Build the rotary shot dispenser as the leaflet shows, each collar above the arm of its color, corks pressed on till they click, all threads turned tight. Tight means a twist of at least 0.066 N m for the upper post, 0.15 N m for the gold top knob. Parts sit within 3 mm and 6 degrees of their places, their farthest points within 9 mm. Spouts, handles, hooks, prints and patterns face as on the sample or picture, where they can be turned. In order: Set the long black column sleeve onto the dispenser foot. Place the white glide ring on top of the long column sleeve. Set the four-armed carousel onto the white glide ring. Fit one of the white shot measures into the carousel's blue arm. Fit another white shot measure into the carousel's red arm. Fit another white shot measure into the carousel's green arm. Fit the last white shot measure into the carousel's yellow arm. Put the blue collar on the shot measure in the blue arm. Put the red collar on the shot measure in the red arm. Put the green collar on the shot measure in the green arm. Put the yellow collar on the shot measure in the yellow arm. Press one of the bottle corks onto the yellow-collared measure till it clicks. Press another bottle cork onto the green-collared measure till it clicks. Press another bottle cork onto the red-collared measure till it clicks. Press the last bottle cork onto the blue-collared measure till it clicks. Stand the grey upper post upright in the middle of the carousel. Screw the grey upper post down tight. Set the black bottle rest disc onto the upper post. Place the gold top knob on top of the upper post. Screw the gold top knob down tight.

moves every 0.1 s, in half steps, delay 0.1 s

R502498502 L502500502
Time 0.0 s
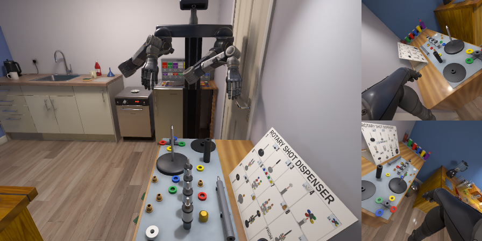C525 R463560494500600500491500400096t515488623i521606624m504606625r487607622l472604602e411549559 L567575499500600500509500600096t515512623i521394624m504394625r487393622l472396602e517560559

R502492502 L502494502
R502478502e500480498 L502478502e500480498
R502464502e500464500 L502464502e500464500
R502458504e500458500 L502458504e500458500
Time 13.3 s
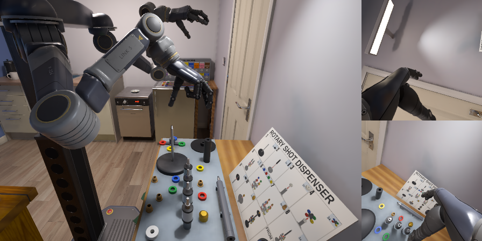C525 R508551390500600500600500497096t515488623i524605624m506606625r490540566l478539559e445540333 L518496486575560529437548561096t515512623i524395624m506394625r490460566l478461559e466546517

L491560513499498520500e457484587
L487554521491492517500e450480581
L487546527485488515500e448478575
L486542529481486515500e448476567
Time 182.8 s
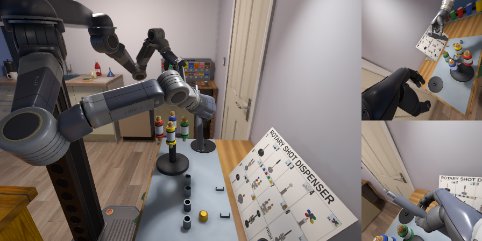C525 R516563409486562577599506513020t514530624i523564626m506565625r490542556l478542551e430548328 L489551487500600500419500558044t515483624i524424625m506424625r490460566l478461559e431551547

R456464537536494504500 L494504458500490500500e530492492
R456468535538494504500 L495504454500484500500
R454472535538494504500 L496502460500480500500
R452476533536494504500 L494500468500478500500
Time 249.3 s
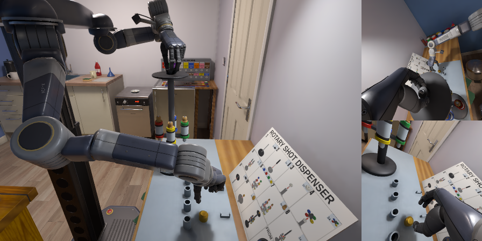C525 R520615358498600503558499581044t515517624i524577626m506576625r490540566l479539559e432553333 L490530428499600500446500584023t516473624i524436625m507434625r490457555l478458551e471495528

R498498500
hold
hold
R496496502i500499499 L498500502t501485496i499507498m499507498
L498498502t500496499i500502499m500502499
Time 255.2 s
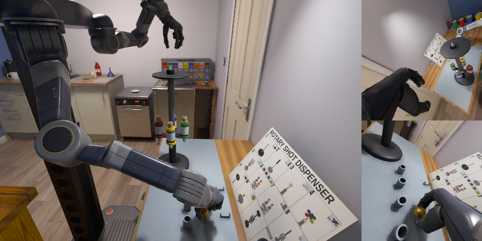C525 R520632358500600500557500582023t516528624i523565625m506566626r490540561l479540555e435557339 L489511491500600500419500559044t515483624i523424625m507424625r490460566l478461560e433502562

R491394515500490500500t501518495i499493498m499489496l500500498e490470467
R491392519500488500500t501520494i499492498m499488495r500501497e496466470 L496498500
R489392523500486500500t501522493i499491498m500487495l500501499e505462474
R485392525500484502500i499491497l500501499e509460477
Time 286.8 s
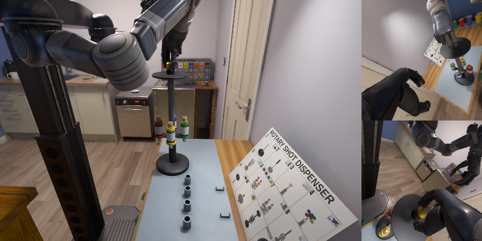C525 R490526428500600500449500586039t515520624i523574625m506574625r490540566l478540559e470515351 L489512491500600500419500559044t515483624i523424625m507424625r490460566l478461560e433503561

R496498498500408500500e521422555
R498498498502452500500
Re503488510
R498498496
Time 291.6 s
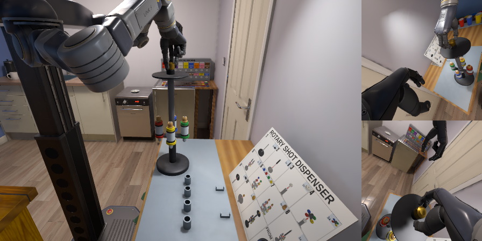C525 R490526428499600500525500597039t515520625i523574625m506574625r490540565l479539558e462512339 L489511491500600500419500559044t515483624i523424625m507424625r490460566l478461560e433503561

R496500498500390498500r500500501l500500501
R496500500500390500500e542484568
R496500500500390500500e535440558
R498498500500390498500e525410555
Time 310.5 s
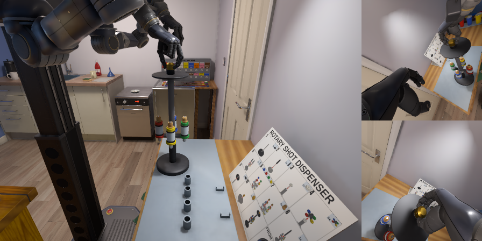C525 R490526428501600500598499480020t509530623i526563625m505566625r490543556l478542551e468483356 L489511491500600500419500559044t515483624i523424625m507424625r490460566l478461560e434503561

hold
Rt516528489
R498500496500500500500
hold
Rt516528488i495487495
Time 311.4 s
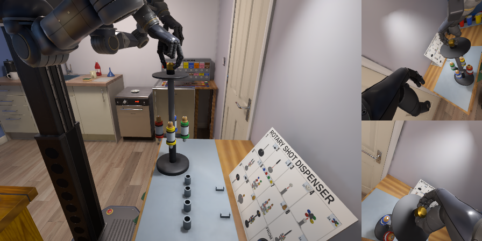C525 R490526429501600500598499482021t514529624i524564625m504567625r490543556l478542551e468483355 L489511491500600500419500559044t515483624i523424625m507424625r490460566l478461560e433503561

Rt499498500i500502500m500502500
Rt500497500i500503500m500503500
Rt500496500i500504500m500504500
R496498498t501492500i499508500m501506500r500500503l500499501
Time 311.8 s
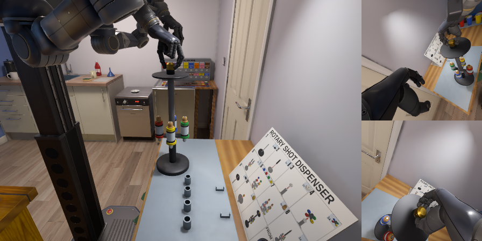C525 R490526428501600500598499481026t513526624i526567625m505569625r490543556l478542551e468483355 L489511491500600500419500559044t515483624i523424625m507424625r490460566l478461560e433503561

Rt501494500i498507500m501504500r500499504l500498505
Ri498504500r500498507l500499504
Rt501499500m501500500l501499506
Rr500500503
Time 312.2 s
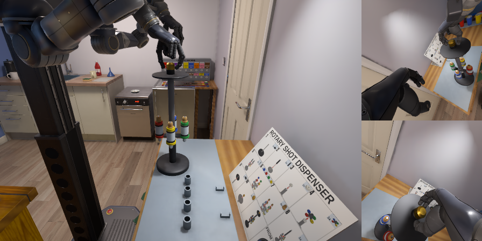C525 R490526428501600500598499481039t514520624i524574625m506574625r490542560l478540554e468483356 L489511491500600500419500559044t515483624i523424625m507424625r490460566l478461560e433503561

Rr500500502l501499504
Rr500500502l500500502
hold
Rl500500501
Rt500495500i500506500m500506500r500499501
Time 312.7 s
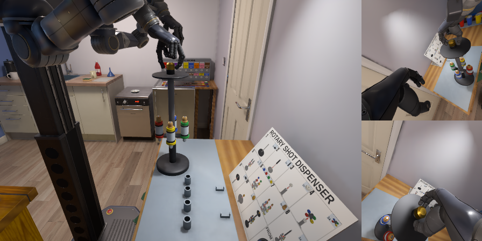C525 R490526428501600500598499481039t515519624i524574625m506574625r490541565l478539559e468483356 L489511491500600500419500559044t515483624i523424625m507424625r490460566l478461560e433503561

R498498496500502502500t500492500i500509500m500509500
R498496494500504502500
Rm500504500
hold
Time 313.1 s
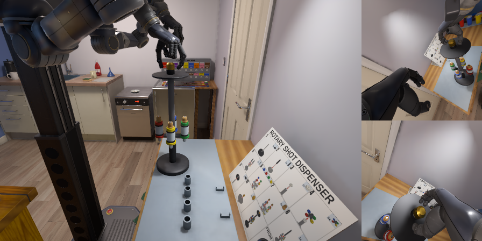C525 R490526428500600500598500479054t514513624i524582625m506582625r490540566l478539560e468483356 L489511491500600500419500559044t515483624i523424625m507424625r490460566l478461560e433503561

hold
R498496498
R498480498e504506502
R496466496500498500500
R493466484500492500500
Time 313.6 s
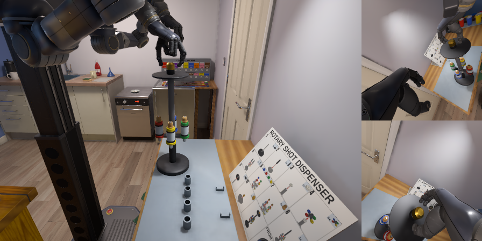C525 R490523428500600500598500479056t515512624i524582625m506582625r490540566l478539560e468483356 L489511491500600500419500559044t515483624i523424625m507424625r490460566l478461560e433503561

R492472470500486500500e488516465
R487482451500476500500e479536441
R484492437500468500500e466546422
R484498427500462500500e451554413
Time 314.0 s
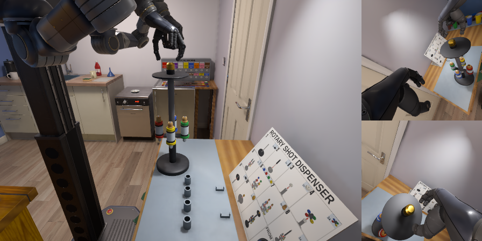C525 R489518420500600500600500494056t515512624i524582625m506582625r490540566l478539560e465486349 L489511491500600500419500559044t515483624i523424625m507424625r490460566l478461560e433503561

R484500425500462500500e435550410
R481502421500462500500e423558412
R479502417500462500500e422572426
R479500411500466500500e422580438
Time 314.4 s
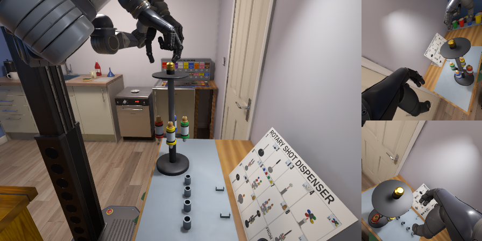C525 R486518403500600500597500522056t515512624i524582625m506582625r490540566l478539560e452498329 L489511491500600500419500559044t515483624i523424625m507424625r490460566l478461560e433503561

R481496413500472500500e423566454
R484494431500482500500e432534466
R489494455
R493496478498498500500
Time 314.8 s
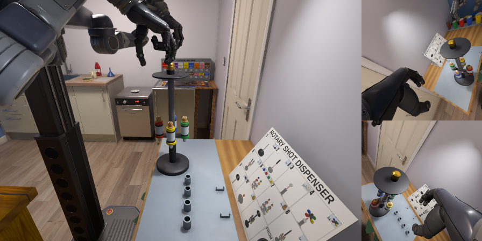C525 R482518387501600501592499539056t515512624i524582625m506582625r490540566l478539560e435511318 L489511490500600500419500559044t515483624i523424625m507424625r490460566l478461560e433503561

hold
hold
hold
hold
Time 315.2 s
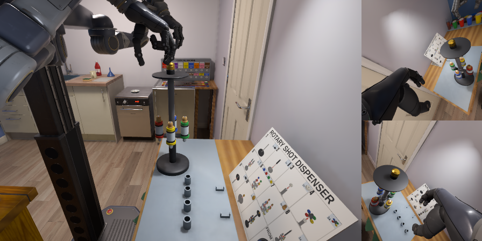C525 R482517385501600500592500539056t515512624i524582625m506582625r490540566l478539560e432512317 L489511491500600500419500559044t515483624i523424625m507424625r490460566l478461560e434503561

hold
hold
hold
hold
hold
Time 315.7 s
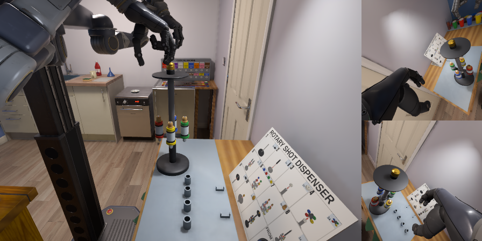C525 R482517385500600500592500539056t515512624i524582625m506582625r490540566l478539560e432512317 L489511490500600500419500559044t515483624i523424625m507424625r490460566l478461560e434503561

hold
hold
hold
hold
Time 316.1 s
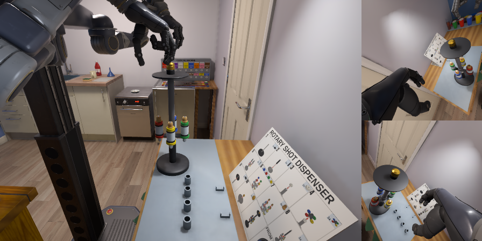C525 R482517385500600500592500539056t515512624i524582625m506582625r490540566l478539560e432512317 L489511491500600500419500559044t515483624i523424625m507424625r490460566l478461560e434503561

hold
hold
hold
hold
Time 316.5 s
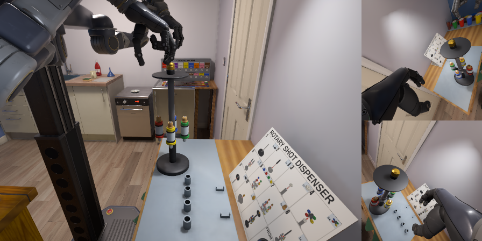C525 R482517385500600500592500539056t515512624i524582625m506582625r490540566l478539560e432512317 L489511491500600500419500559044t515483624i523424625m507424625r490460566l478461560e434503561

done
